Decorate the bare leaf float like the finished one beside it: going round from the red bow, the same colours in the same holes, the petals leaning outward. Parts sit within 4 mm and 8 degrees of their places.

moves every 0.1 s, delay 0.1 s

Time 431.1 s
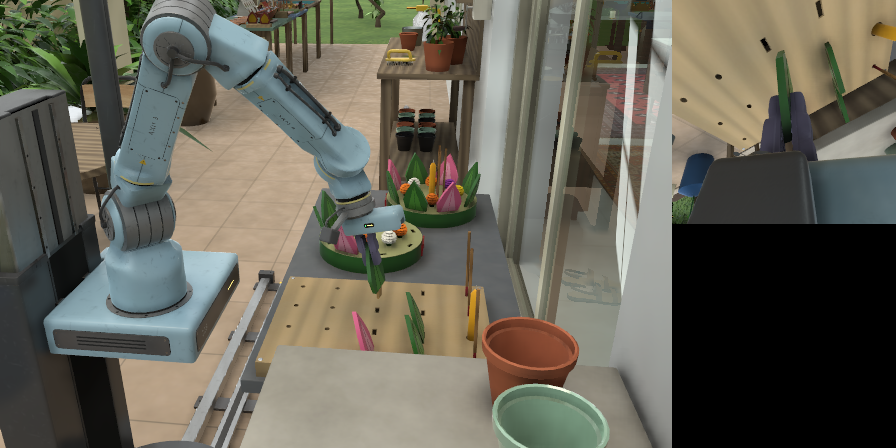C522 R513625511525596489588473460007e442522494

R512497556500528500500e530505533
R512496558500528500500e531508535
R512496559500528500500
R512496559500528500500
R512497560500529500500
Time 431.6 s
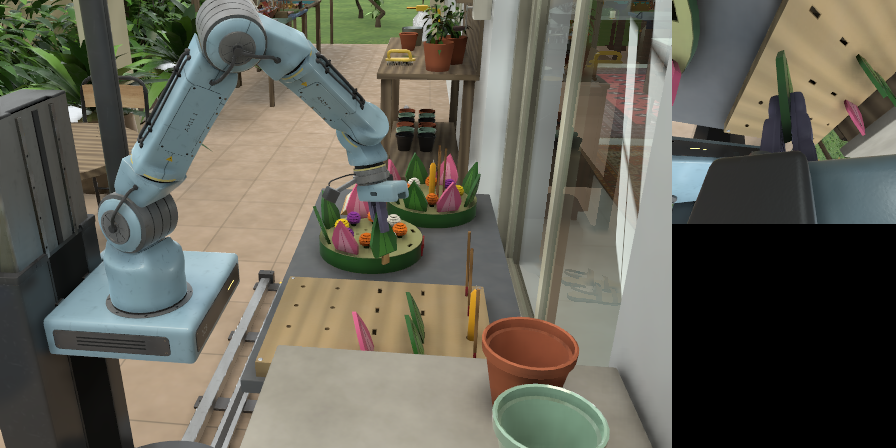C522 R519623541516596478556473422006e458526512

R511497560500529500500
R511496560501529500500e528521538
R511496560501528500500e526524539
R512497560500528500500e523526543
R512497561500529500500e520529547
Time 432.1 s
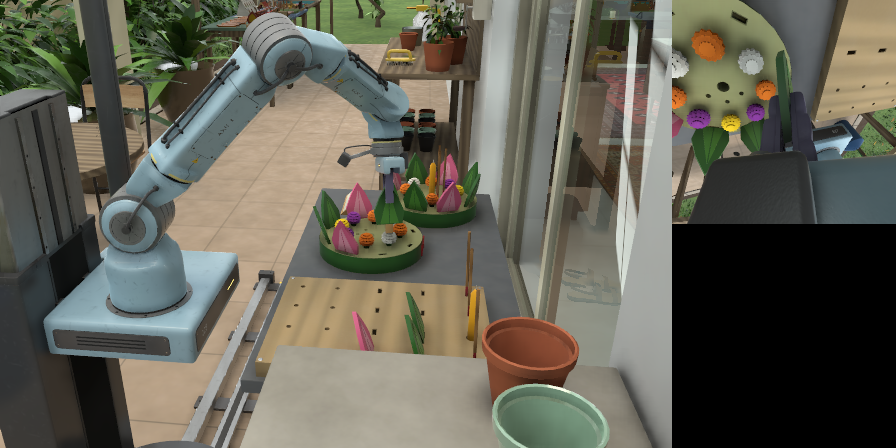C522 R525620575502596473506473404006e473536535

R512497560500529500500e517531548
R511499557500527500500e514534547
R510502554501525500500
R508509541501519499500
R506516525500512499500
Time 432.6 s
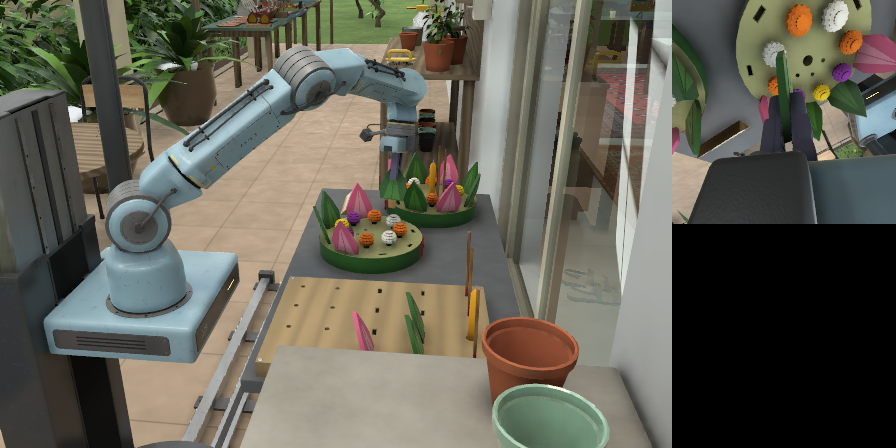C522 R531620607488596476457473414006e482554561

R504520512500507500500
R502522506
R501515502
R500505501
R500501500
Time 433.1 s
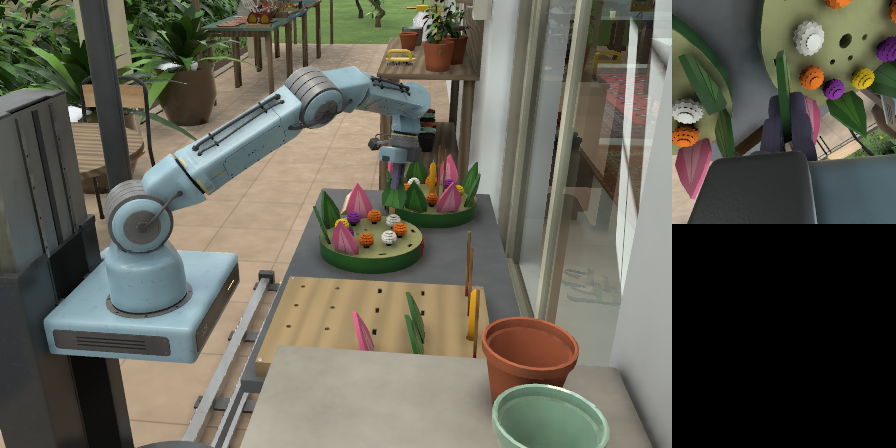C522 R533629615486596477446473420006e485564568

hold
R500500499500501500500
R500503501501501500500
R499508502
R499512502501500500500
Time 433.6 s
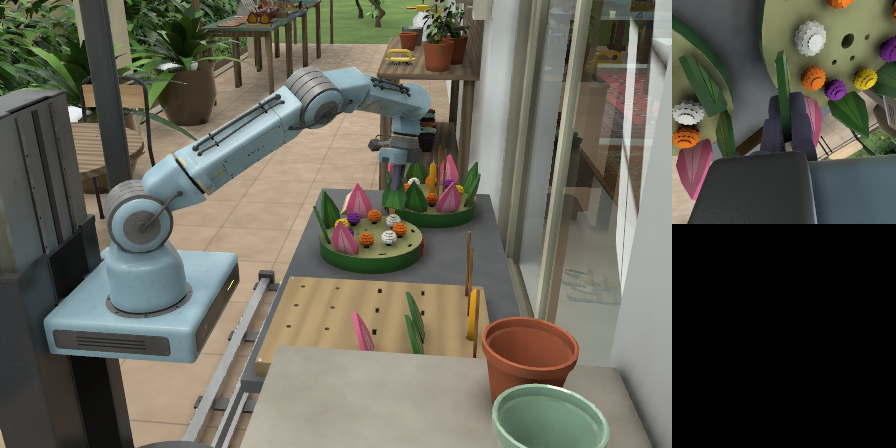C522 R533630615486596478446474420006e486564568

R500513501
R501513500
R500514500
R500510500
hold
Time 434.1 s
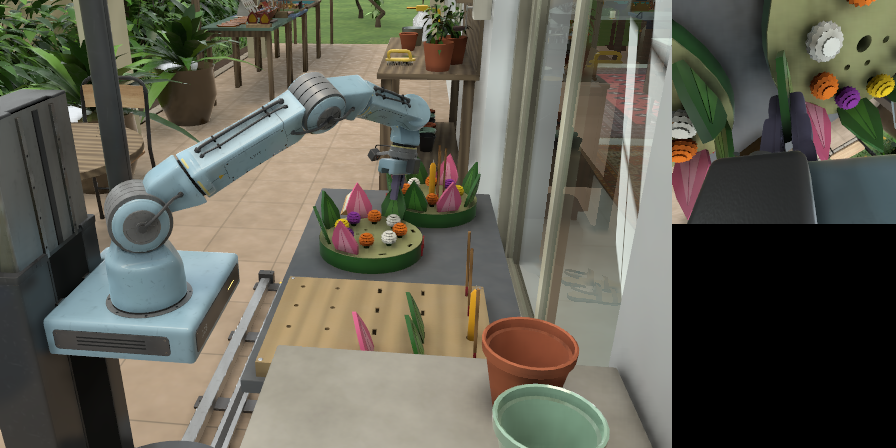C522 R533637616486597479446474420006e487566568

hold
R500500500500500500514
hold
hold
hold
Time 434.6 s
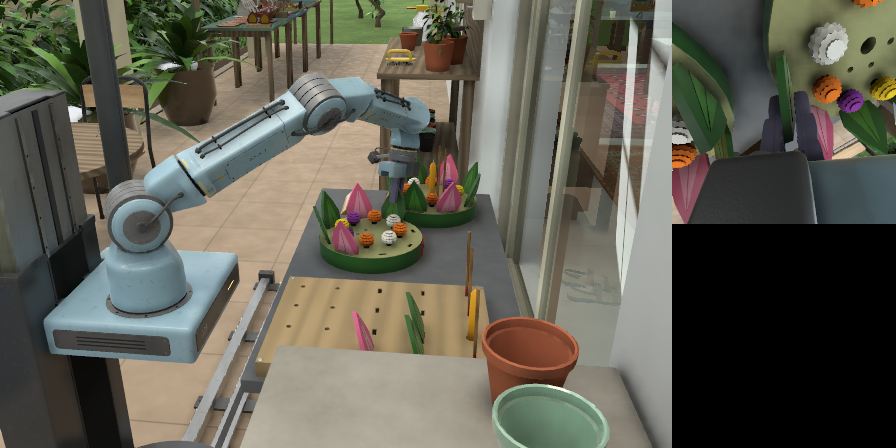C522 R533638616486597479446474420015e487567568

hold
R501500501
R502499503
R502500503
hold
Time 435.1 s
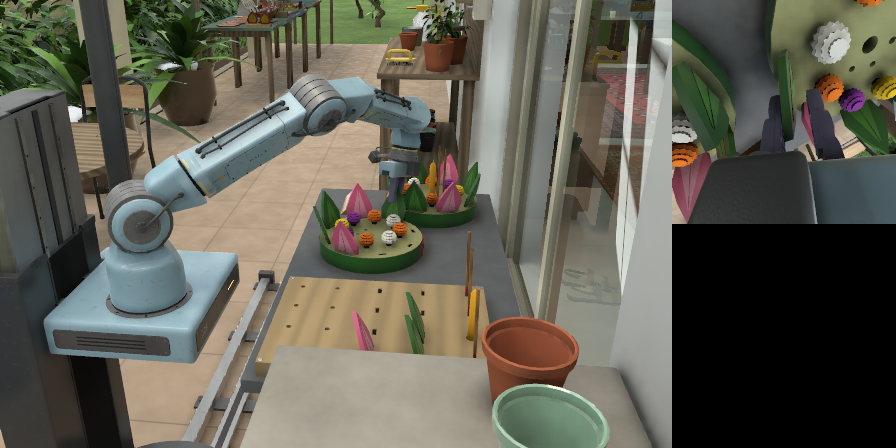C522 R533638617486597479446474420021e487568569

hold
hold
R502487504
R504474506500499500500
R504468501500497499500
R503471491500494500500e496487493
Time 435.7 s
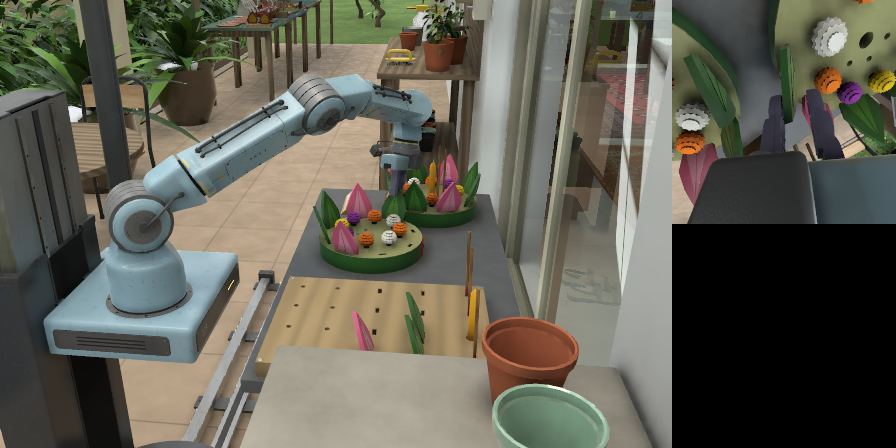C522 R534632618486597479446474420021e486567571

R500482474500487500500e498477476
R497495458500481500500e498468461
R495500447500477500500e496465454
R495501442499474500500e492467451
R494501439499472500500
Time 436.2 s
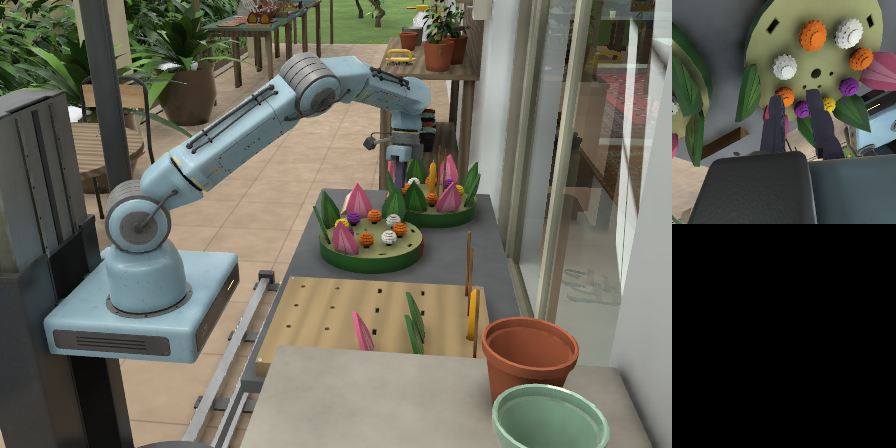C522 R534625601493597476470475408021e484553556

R494501437500472500500
R494501437500472500480
R495501438499472500500
R495501439499472500500e481481455
R494501439499473500500e480484454
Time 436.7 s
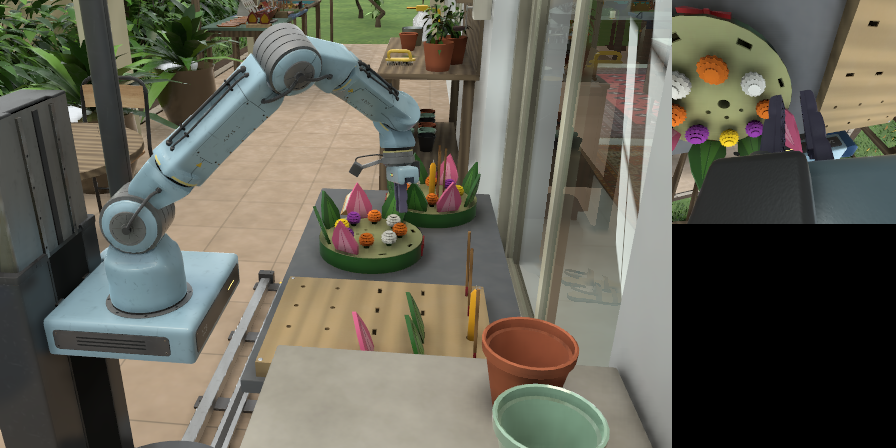C522 R531625567507596475522474406010e475538530

R494502438499473500500
R494502439500473500500
R495501439500472500500
R495501438500472500500
R494501439499472500520e474497456
